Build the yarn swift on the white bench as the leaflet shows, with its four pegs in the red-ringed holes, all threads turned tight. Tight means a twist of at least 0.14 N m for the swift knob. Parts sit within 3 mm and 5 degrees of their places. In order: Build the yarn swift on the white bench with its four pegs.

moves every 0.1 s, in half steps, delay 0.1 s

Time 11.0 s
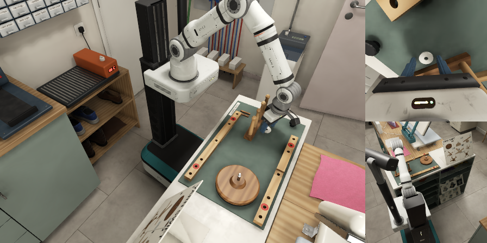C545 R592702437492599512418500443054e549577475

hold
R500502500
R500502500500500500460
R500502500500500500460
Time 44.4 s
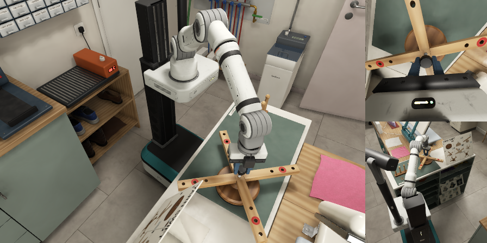C545 R547678365499600499600501502030e521586448

hold
hold
R498502501
R499506503
R500508504
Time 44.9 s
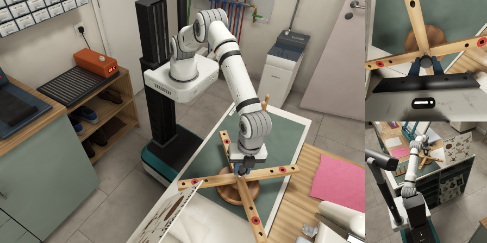C545 R547678365499600500600501502030e521586448

R499510503
R498510501
R498510501
R500510500
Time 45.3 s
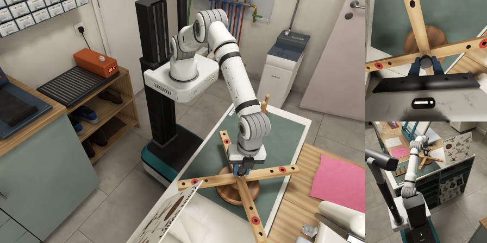C545 R547680366499600500600501502030e521587448

R500508500
R500506500
hold
hold
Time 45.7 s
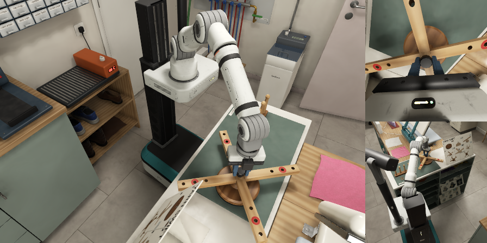C545 R547682366500600500600500502030e521587448

R500504500500546500500
R500504500500590500500
R500504500500612500500
R500504500500614500500
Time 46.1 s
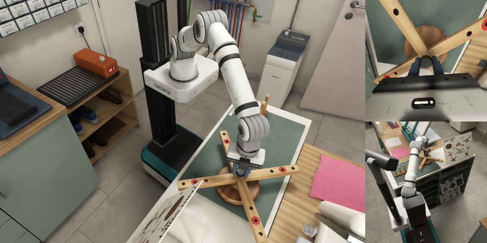C545 R547682366500600500592500462030e521587448

R500504500500614500500
R500504500500614500500
R500504500500614500500
R500504500500614500500
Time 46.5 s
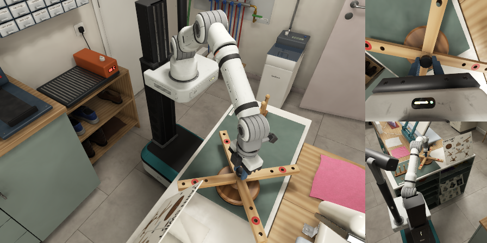C545 R547682366500600500535500406030e521587447

R500504500498614501500
R500504500499614503500
R499504498501614502500
R499504498498614501500
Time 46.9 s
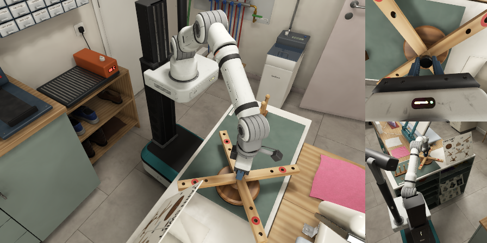C545 R547682366500600500456500410030e521587448

R499504498498614501500
R499504498498614501500
R499504498498614501500
R499504498499614503500
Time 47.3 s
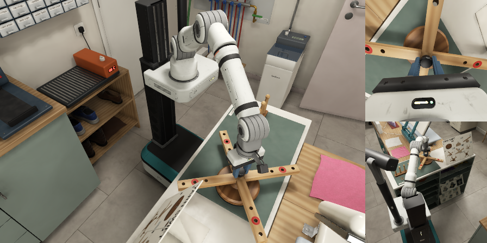C545 R547682366500600500402500480030e521587447

R499504498499614503500
R499504498499616503500
R499504498499616503500
R499504498501614502500
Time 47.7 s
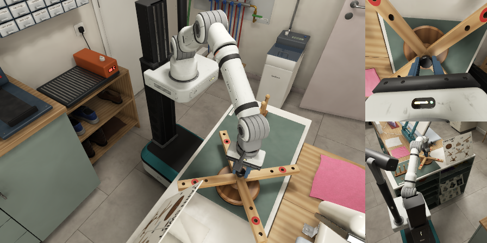C545 R547682366500600500413500550030e521587447

R499504498500614500500
R499504498499614503500
R499504498501614502500
R499504498500614500500
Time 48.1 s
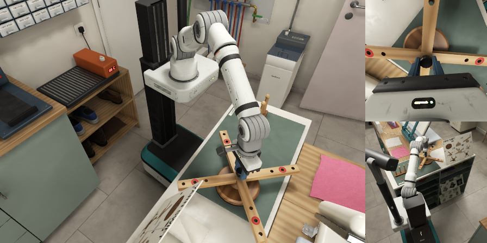C545 R547682366499600500477500597030e521588447

R499504498498614501500
R499504498498614501500
R499504498498614501500
R499504498498608501510
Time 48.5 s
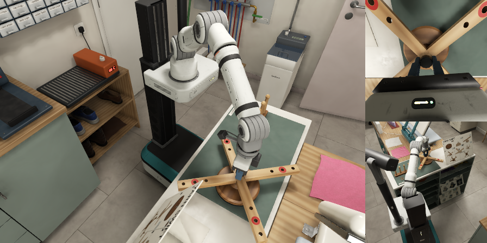C545 R547682366500600500563500577030e521588447

R500504500498570501509
R500502500500522500500
R500502500500462500500
R499500498500414500500
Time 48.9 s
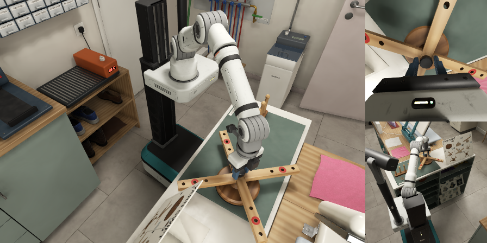C545 R547683366500600500577500564039e521588447

R500500500500392500500
R500500500500388500500
R500500500500386500500
R498498501500386500500
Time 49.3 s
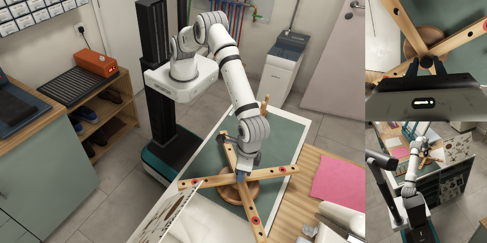C545 R547683366500600500518500598039e521588447

R500500500500386500500
R500500500500386500500
R500500500502388499500
R498498501502388499500
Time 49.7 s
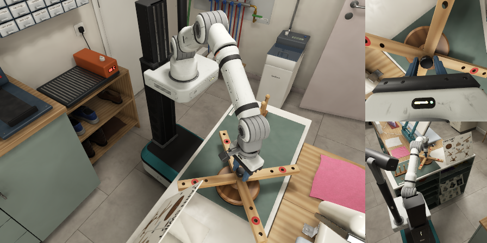C545 R547683366499600500432500573039e521588447

R498500501500388500500
R500500500500386500500
R501500502502386499500
R500500500502386499500
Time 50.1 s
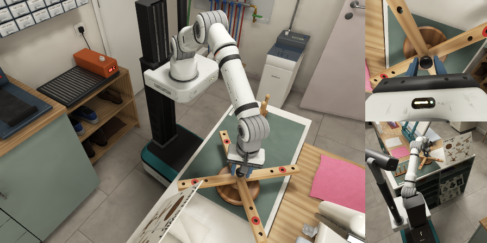C545 R547683366500600500401500510039e521588447

R500500500500388500500
R500498500500388500500
R500498500500386500500
R500500500500386500500
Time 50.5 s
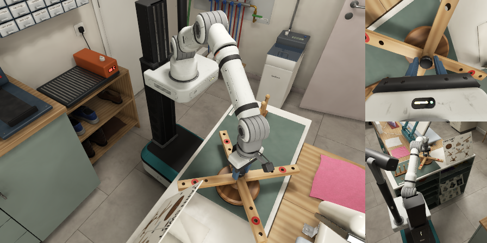C545 R547682366500600500424500434039e521588447

R500500500500388500500
R500500500500388500500
R500500500500386500500
R498500501500386500500
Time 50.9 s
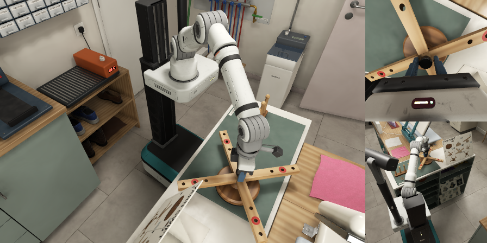C545 R547683366500600500497500400039e521588447

R501498502500388500500
R500498500502388499500
R500500500502386499500
R500500500500386500500
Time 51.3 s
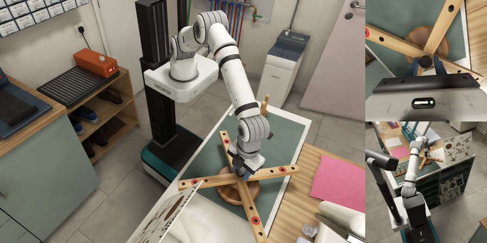C545 R547682366500600500571500429039e521588447

R500500500500388500500
R500498500500394500461
R498500501500430500500
R498500501500472500500
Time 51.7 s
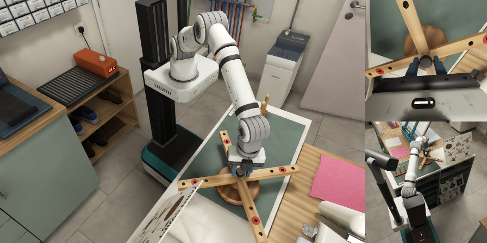C545 R547683366499600500600501499037e521588447

hold
hold
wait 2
R500500500500546500500
R500500500500592500500
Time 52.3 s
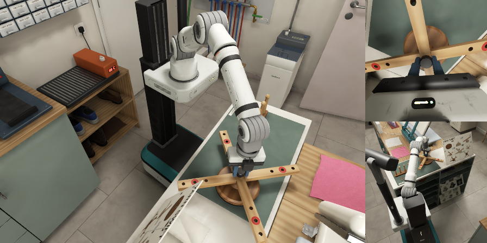C545 R547683366499600500600501504030e521588447

R500500500498612501500
R500500500498612501500
R500500500498612501500
R500500500498612501500
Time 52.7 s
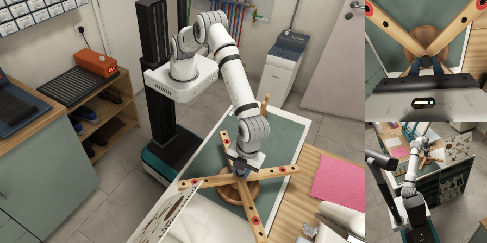C545 R547683366500600500571500429030e521588447

R502500499498614501500
R502500499498614501500
R502500499498614501500
R502500499498612501500
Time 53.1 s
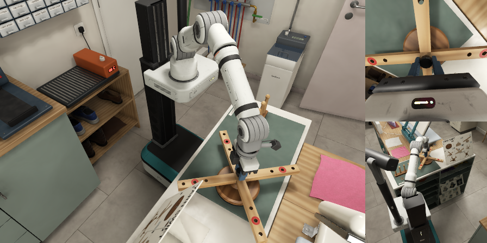C545 R547683366500600500496500400030e521588447

R502500499498612501500
R501500497498614501500
R501500497498614501500
R501500497499612503500
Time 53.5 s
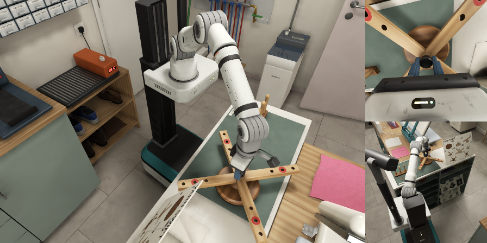C545 R547683366500600500432500427030e521588447

R501500497499612503500
R501500497499614503500
R499500498499614503500
R499500498499614503500
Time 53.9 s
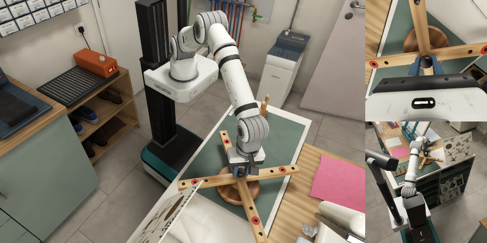C545 R547683366500600501400500500030e521588447

R499500498499614503500
R499500498499612503500
R499500498499612503500
R499500498501614502500
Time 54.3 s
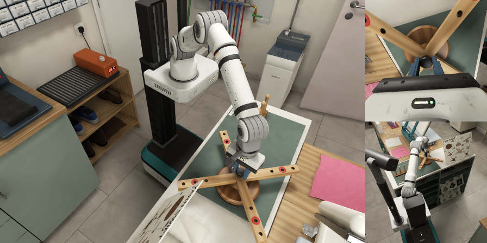C545 R547683366500600500440500580030e521587447

R497500499501614502500
R497500499501612502500
R497500499501612502500
R497500499501614502500
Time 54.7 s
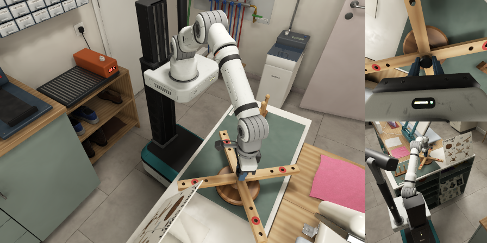C545 R547683366500600499507501600030e521587447

R498500501501614502500
R498500501501606502510
R498500501500568500509
R498500501500520500500
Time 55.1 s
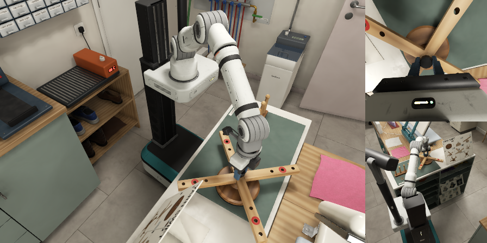C545 R547683366500600500577501564030e521588447

R500498500501460502500
R500498500501414502500
R500500500502392499500
R500500500502388499500
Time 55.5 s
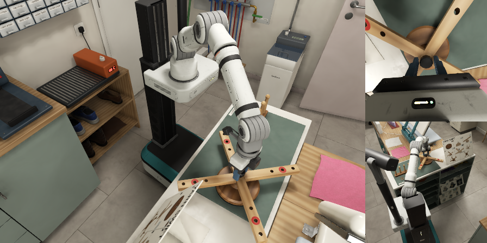C545 R547683366499600500564501577039e521588447

R500500500500386500500
R500500500500386500500
R500498500502386499500
R498500501502386499500
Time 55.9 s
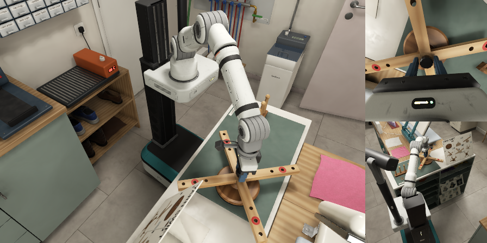C545 R547683366499600500477500597039e521588447

R500500500500388500500
R500500500500388500500
R500498500502386499500
R500500500502386499500
